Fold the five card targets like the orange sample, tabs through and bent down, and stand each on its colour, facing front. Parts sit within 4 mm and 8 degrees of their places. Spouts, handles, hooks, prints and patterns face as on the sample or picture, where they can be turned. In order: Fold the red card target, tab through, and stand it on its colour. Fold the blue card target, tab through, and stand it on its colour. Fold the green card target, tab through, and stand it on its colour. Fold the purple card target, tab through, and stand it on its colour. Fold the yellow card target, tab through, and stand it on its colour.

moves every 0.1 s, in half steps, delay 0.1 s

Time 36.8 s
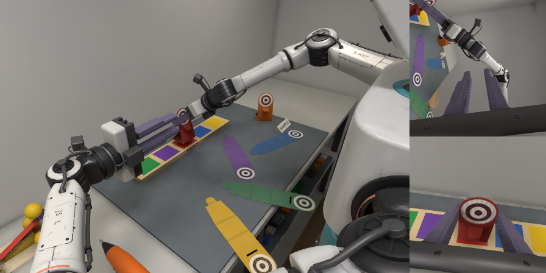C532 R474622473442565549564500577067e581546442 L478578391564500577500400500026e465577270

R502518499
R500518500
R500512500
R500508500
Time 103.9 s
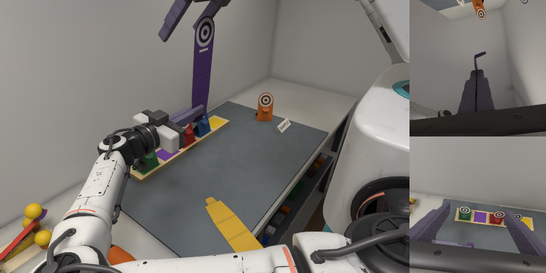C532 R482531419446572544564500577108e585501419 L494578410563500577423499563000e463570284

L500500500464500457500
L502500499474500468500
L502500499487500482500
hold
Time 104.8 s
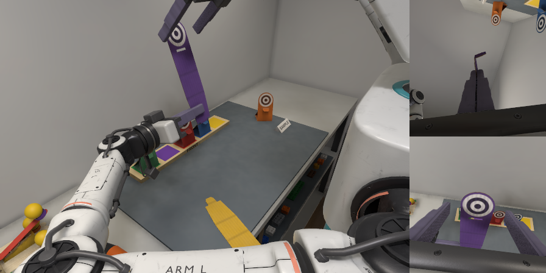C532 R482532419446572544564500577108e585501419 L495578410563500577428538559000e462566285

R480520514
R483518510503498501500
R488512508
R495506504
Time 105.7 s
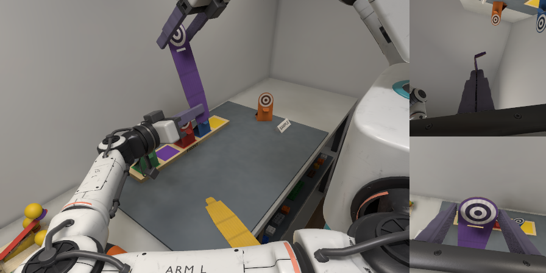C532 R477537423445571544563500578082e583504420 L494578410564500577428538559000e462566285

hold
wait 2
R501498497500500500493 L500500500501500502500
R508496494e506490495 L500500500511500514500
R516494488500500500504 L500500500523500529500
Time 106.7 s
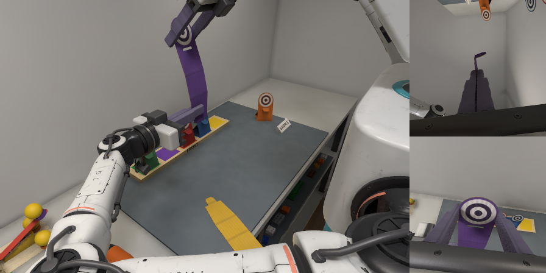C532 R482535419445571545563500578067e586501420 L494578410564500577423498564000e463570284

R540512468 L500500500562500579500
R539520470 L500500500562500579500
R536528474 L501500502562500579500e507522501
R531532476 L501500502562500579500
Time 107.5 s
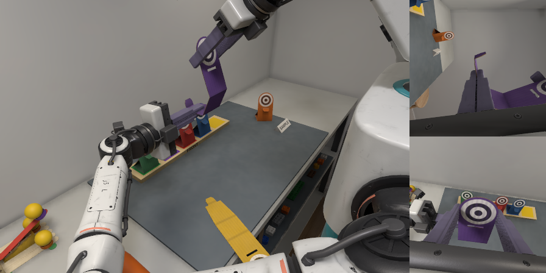C532 R497545407445571545563500578067e594499422 L494578410564500577497400503000e467582285

R505542496 L500500500564500578500
R500542500e497506504 L500500500563500576500
R495540504 L500502500563500576500e511522504
R492534506 L500500500561500577500
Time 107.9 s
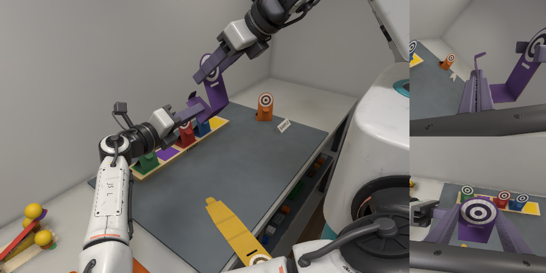C532 R498555406445571544563500578067e593501424 L494578410564501577552425458000e469589286

R490528507498500501500 L498498501558500570500
R489522510 L500502500549500561500
R490516507 L500500500540500547500
R494510505 L500500500530500534500
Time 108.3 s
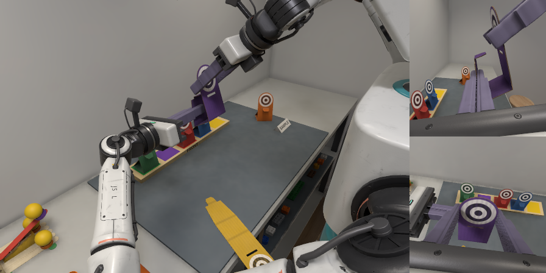C532 R496561408445571544563501578067e591503425 L494578410564501577576484437000e471593287

R496504502 L500498500518500518500
hold
L500500500
hold
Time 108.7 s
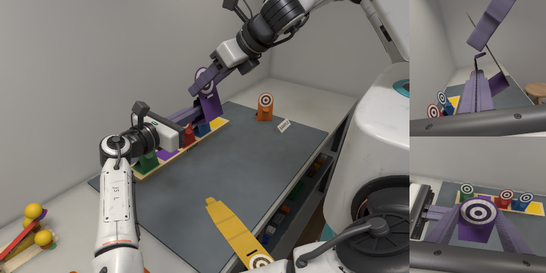C532 R495563409445571545563500577067e590504425 L494578410564501577577506436000e472594288

R500500500 L500500500502500499500
R500502500 L500500500504500505500
R498504501 L500500500509500509500
R498506501 L500500500512500512500
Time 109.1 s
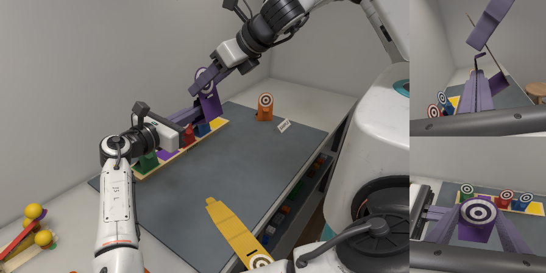C532 R495563409445571545563500577067e590504425 L494578410564501577577508436000e473594288

R498506501 L500500500513500514500
R496506502 L498498501514500515500
R495506504 L500498500516500519500
R495504504 L500500500519500522500
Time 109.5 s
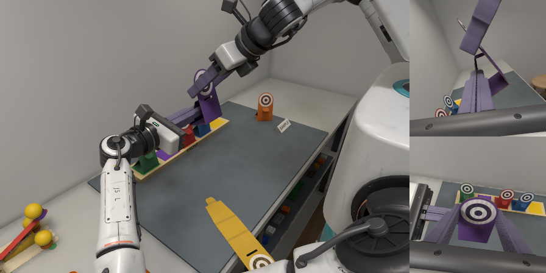C532 R494564409445571545563500577067e589504425 L494578410564501577575521438000e473595289

R495504504 L500500500522500523500
R493504503 L500498500523500525500
R493504503 L500500500520500524500
R496506502 L500500500514500515500
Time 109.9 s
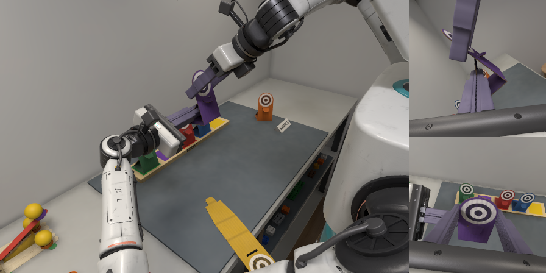C532 R493565410445571545563500577067e588505426 L494578410564501577569544443000e474597289

R498508501 L500498500509500509500
L500498500504500505500
R500502500 L500500500504500503500
R500502500
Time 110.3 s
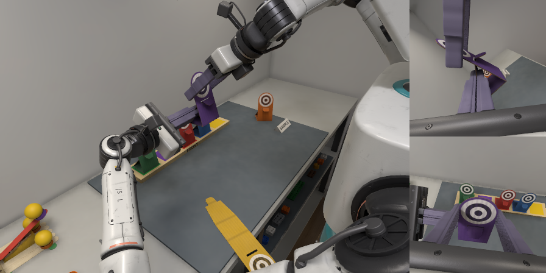C532 R492566411445571544563501577067e588506426 L494578410564501577565554446000e475598290

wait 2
L502498499502500499511
hold
L500498500
hold
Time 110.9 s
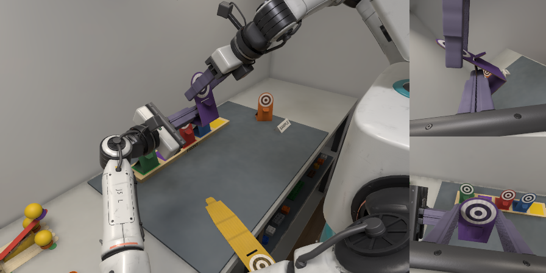C532 R492566410445571544563501578067e588506426 L494578410563501577565554446000e475598290

hold
hold
L497500495
L489500486
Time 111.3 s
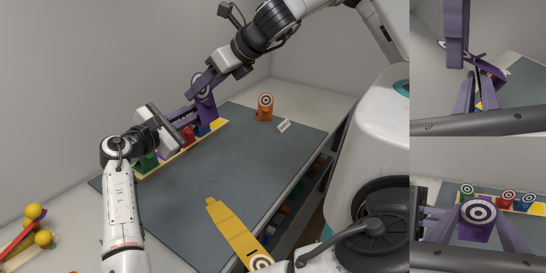C532 R492567411445571544563501577067e588506426 L494578410564500577565555447011e475598290

L477500471499500498500
L464500457495500494500
L461500452485500483515
L468500462476500469500
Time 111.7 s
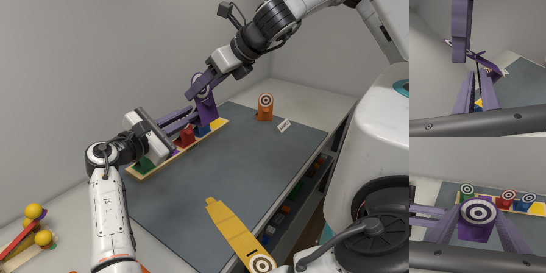C532 R492567411445571544563501577067e588506426 L488578403563501577567550445011e474597285

R497504504 L478498473469502459500
R494512510 L483500479462502454500
R486526522503500501500 L484500481458500449500
R477542535 L484500481456500446500
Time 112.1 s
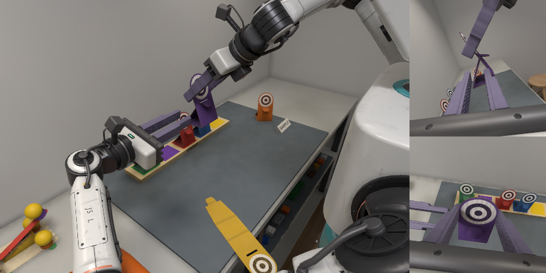C532 R491568412445571544563501577067e587507427 L483578397564501577576512436026e472594279

R467556547502500504500 L484500481456500446500
R459568558504500505500e479538517 L484500481459500447500
R454576562e477542516 L485500483459500447500e490478480
R452580565504498505500e473550517 L484500481456502446500
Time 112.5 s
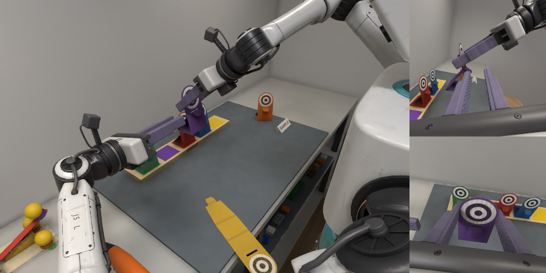C532 R484582423444569546563500577067e584513430 L480578393564500577571460442026e470591275

R452580567 L483500479456502446500
R453578565503500505500 L484500481459500447500
R453576560504500505500 L485498483460500448500
R453576558504500505500 L485500483460500448500
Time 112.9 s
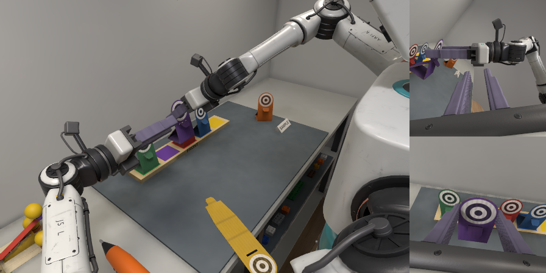C532 R473599438442566548563500577067e578525434 L476578388564499577545419462026e469586271

R453572554e468554498 L484500481458500449500
R455566544e467550491 L487500482459502451500
R457556536e470544488 L488500484467502458500
R463548529 L490500489477500471500
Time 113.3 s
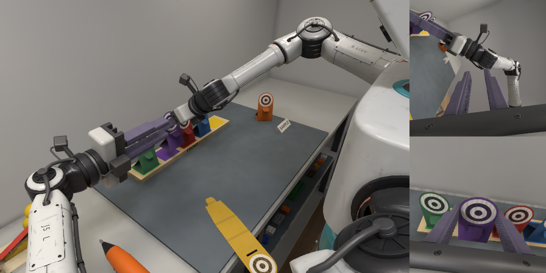C532 R464615449441565548563499577067e570538434 L473578384564500577510401491026e467582268

R470534521 L496500495488500484500
R482522513 L499500498495500494500
R492510506
R497502504
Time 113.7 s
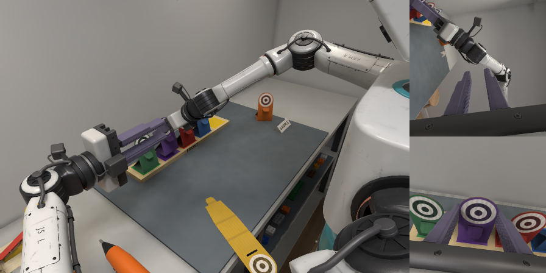C532 R458622454441565548563500577067e565545431 L472578383564500577499400500026e467581267

hold
hold
R499508498501500502500
R499516498
R500518500
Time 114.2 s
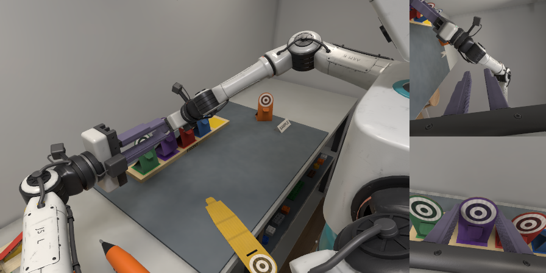C532 R458622454441564549563500577067e565546431 L472578383564500577500400500026e467581267

R500516500
R500512500
R500508500
hold
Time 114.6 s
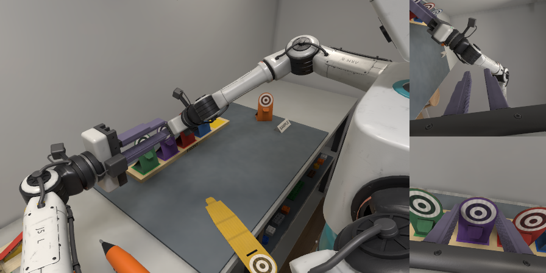C532 R458626454440564549563500577067e564549431 L472578383564500577500400500026e467581267

R502502499500498500517
hold
R500502500500500500500
hold
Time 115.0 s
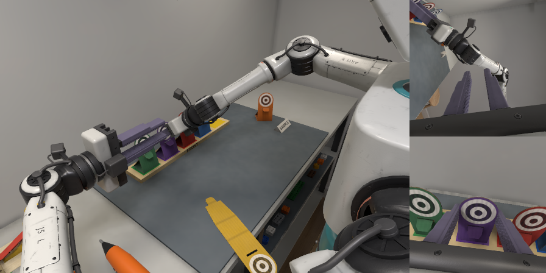C532 R458626454440563548563500578075e565549431 L472578383564500577500400500026e467581267

hold
hold
R503492496
R507484492
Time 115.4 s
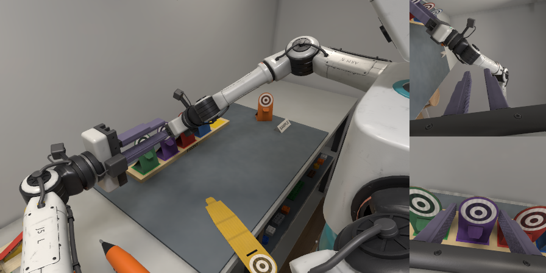C532 R458626454440563549563500578084e565549431 L472578383564500577500400500026e467581267

R516470488
R526458481
R532450474499500498500e522452509
R536450465496502497500e522448505
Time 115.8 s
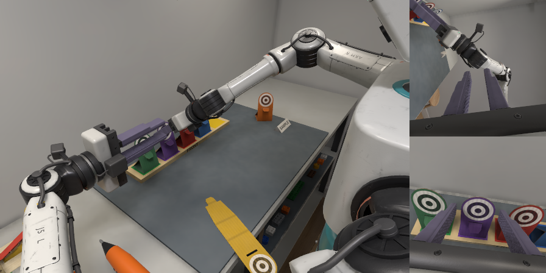C532 R462619450440563549563500578084e568544433 L472578383564500577500400500026e467581267

R545462450492504493500e521454503
R551480435486506489500e516464501
R556500422481508485500e506472495
R559518414478510482500e498482492
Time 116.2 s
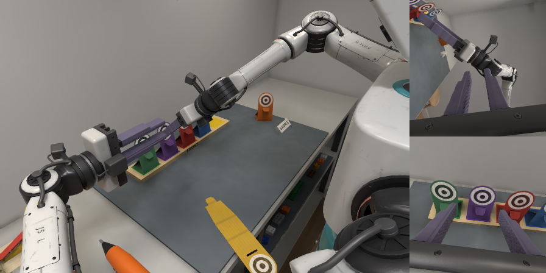C532 R472612438445570545565502576084e572534434 L472578383564500577500400500026e467580267

R560526407474510479500e493490490
R561530402472512478500e489496490
R563532396471512476500e486502489
R564532394471514476500e481506487
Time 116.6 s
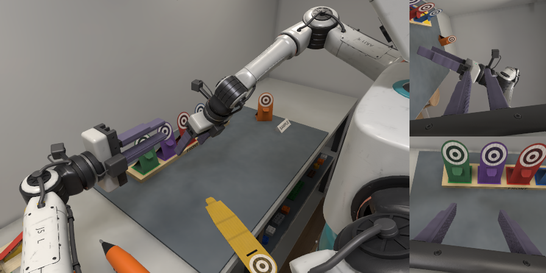C532 R486617417460585534572506569084e571531432 L472578383564500577500400500026e467581267

R566532397473514475500e477510484
R565530400475512476500
R564528398474514475500
R565528395474514475500
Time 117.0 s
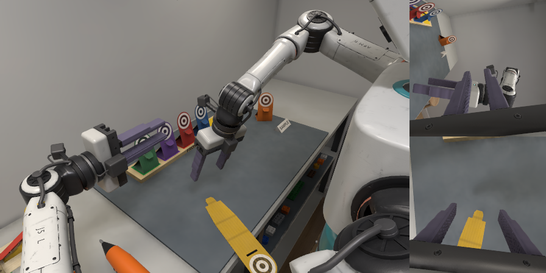C532 R500624394479596519580506560084e567533429 L472578383564500577500400500026e467581267

R561530404477514475500
R552534419481512478500
R539534437486508485500
R529534455489506490500
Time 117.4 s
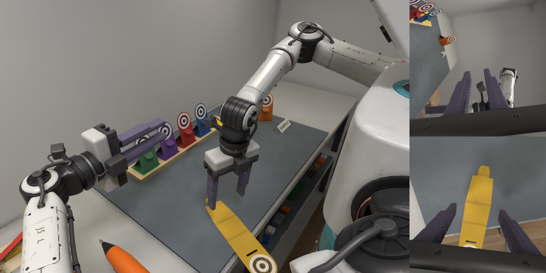C532 R512631374496600505586501551084e561539426 L472578383564500577500400500026e467581267

R516528474492504493500
R505520491
R501510497
R500504500
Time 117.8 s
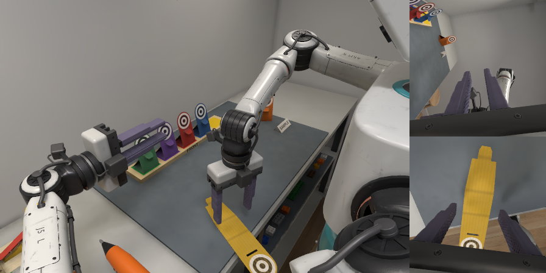C532 R515636369501600500587499549084e559544425 L472578383564500577500400500026e467581267

hold
hold
R500512500
R500528500e496506497
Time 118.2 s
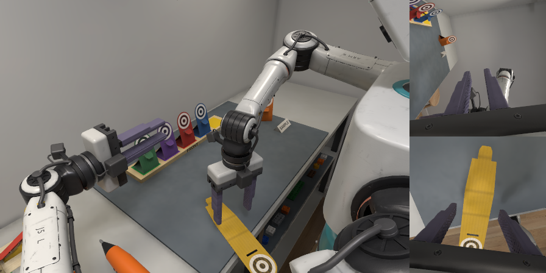C532 R515637369500600500587500549084e559544425 L472578383564500577500400500026e467581267

R500546500
R498554501
R499548503
R500534500499500503500
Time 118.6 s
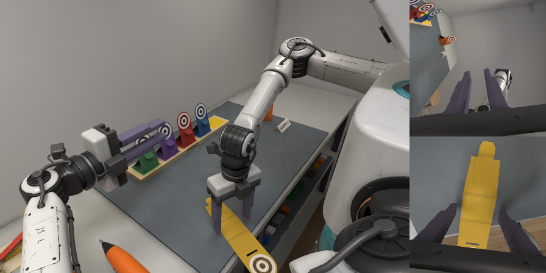C532 R515647370501600500587499549084e557548423 L472578383564500577500400500026e467581267

R500520500
R500510500500500500479
hold
hold
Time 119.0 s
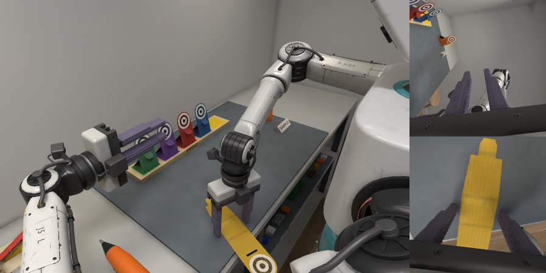C532 R515650370500600500587500549083e557551423 L472578383564500577500400500026e467581267

hold
hold
hold
hold
R497496504500500500493
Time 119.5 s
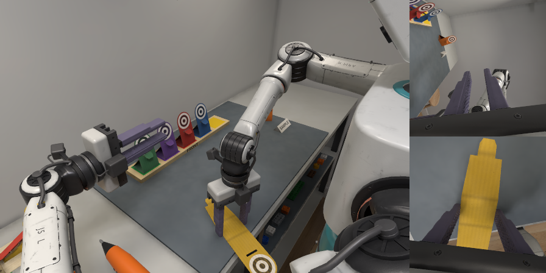C532 R515650370500600500587500549069e557551423 L472578383564500577500400500026e467581267

R495482507
R488462512500498500500
R486448518500496500504
R483430530500494500500
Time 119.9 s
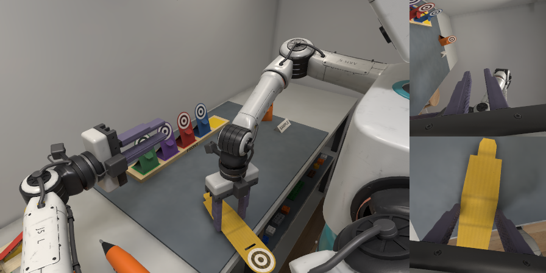C532 R513644372500600500586500550069e558549424 L472578383564500577500400500026e467581267

R482414537500490500500
R484404545500486500500
R487400551500482500500
R488400550500480500500
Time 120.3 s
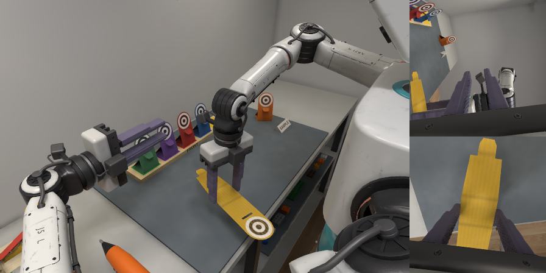C532 R510625380499600500582501558069e563540428 L472578383564500577500400500026e467581267

R490402549502480499500 L502500504500500500496
R491400551501478497500 L511500513
R489396552499478498500 L521500525
R490398545500482500500 L534500543
